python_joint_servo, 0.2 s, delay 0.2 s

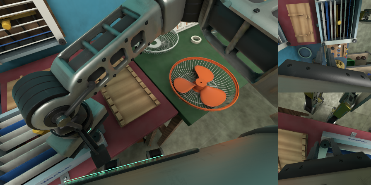R joints 96 -7 -101 115 -90 77 -103, 214 83 86, 0 0 -100, -70 71 0, 37. L joints 112 77 -84 114 -73 113 -49, 340 349 277, 0 0 -100, -100 0 0, 13. Torso joints 360. Base. Head -13 57. Camera 108 -16 439, 52 -12 -84, -23 -97 0
right.servo_j([1.672, -0.117, -1.764, 2.010, -1.568, 1.339, -1.805])
right.gripper.move(0.037)
left.servo_j([1.960, 1.343, -1.465, 1.996, -1.276, 1.970, -0.855])
left.gripper.move(0.013)
torso.move(0.360)
base.move(0.000, 0.000, 0.000)
head.move(-0.231, 1.002)

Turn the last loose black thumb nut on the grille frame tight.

right.servo_j([1.665, -0.118, -1.760, 2.008, -1.568, 1.345, -2.692])
